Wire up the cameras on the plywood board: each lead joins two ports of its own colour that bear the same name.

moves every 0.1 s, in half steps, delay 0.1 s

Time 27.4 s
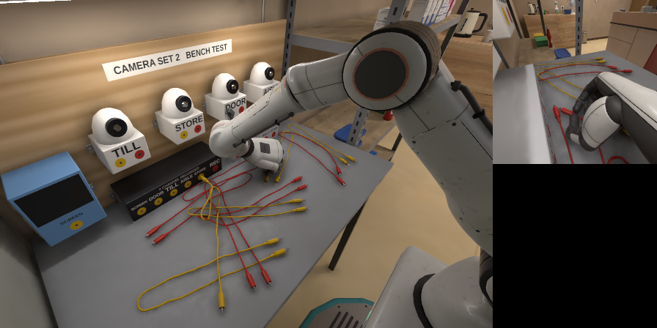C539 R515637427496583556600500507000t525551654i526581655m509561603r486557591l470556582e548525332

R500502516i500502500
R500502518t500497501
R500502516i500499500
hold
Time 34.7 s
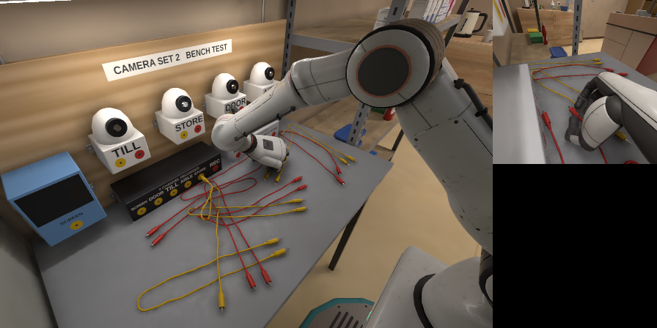C539 R519637427498587550600499504006t525549654i525591655m509562605r486557594l470556585e550524333

Rt500502500
hold
Rt500502500
hold
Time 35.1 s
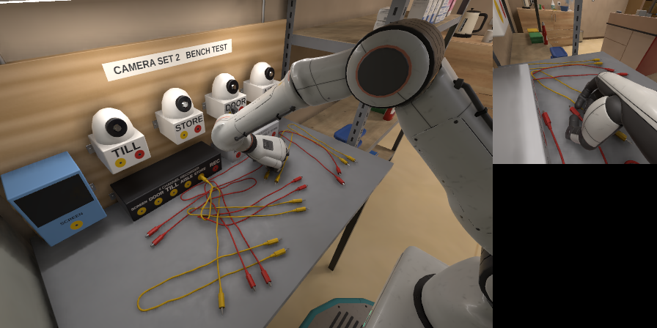C539 R519637427498587550600499505004t525551655i525591655m509562605r486557594l470556585e550524333

Rt500502500
hold
R501502498
R501500498t499502500
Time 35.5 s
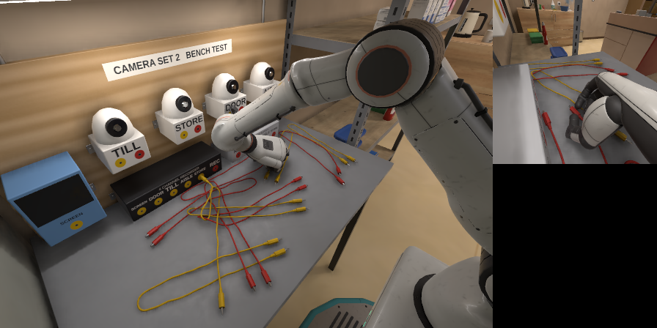C539 R519637427498587550600499505002t525553655i525591655m509562605r486557594l470556585e550524333

hold
Rt500502500
Rt500502500
Rt500502500
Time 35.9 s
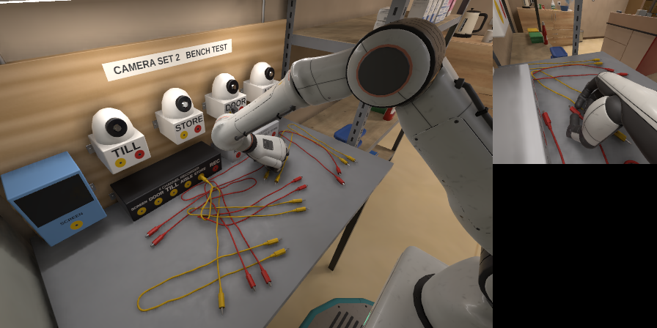C539 R518637427498587550600500505001t524555655i525591655m509562605r486557594l470556585e550524333

Rt500502500
Rt500502500
Rt500502500
Rt500503500
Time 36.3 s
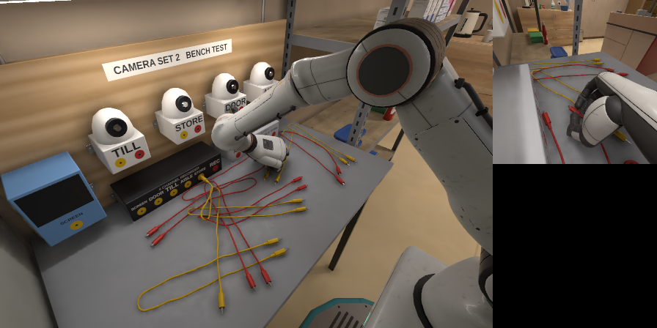C539 R518637427498587550600500505000t524557655i525591655m509562605r486557594l470556585e550524333

Rt500498499
Rt501506495i501492498m500500498r500500498l500500498
Rt503516490i503483493m500499495r500500496l501500496
R498500499t504523486i505477488r500500496
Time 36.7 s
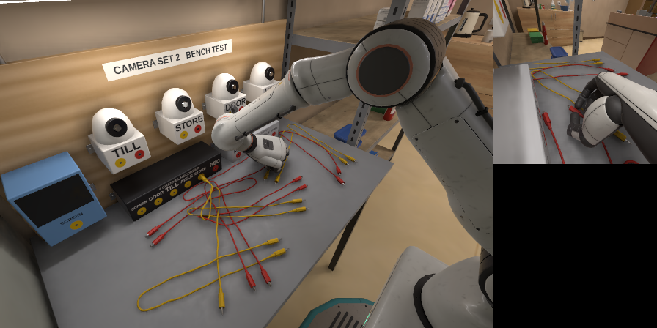C539 R519637427498587550600500505000t525559653i525590655m509562605r486557594l470556585e550524333

R496496499t504522487i504479489m500500495r500500496l501501496
R496496499t504522487i503479489m500500495r500500496l501501496
R498500499m500500496r500500496
R498500499t504522486i502479489m500500496r500501496l500501497
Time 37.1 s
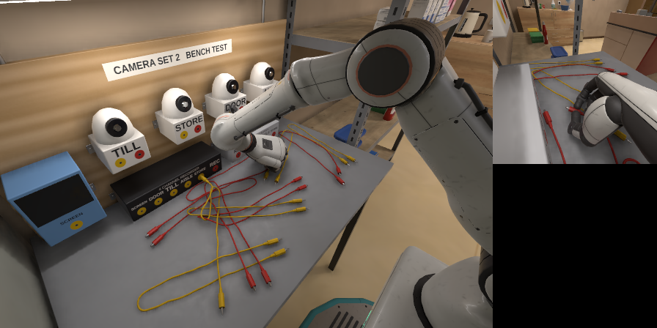C539 R518636427498587550600500505000t524561653i527587654m509562598r486557588l470557579e550524333

Rm500500496r500501496l500501497
Rm500500496r499501496l500501497
Rm500501496r499501496l500501497
R503500500t505519488i504482491m500501498r500501498
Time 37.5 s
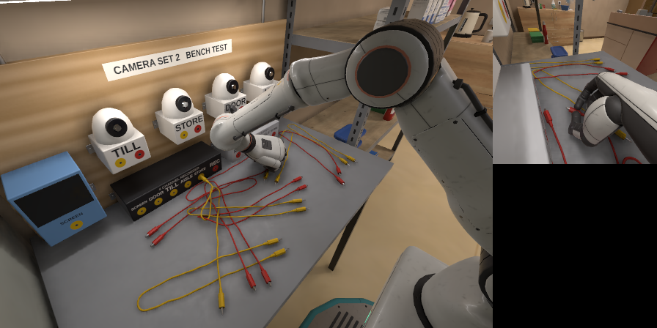C539 R517636427498587550600500505000t523561653i525587654m509562593r486558583l470558575e549524333

R506500499t502508496i501492497m500500501r500500501l501500500
R510500500t500499500i499500500m500499502l500499502
R510502500i499501500
R506502499t500499500i500502500r500500501l500500501
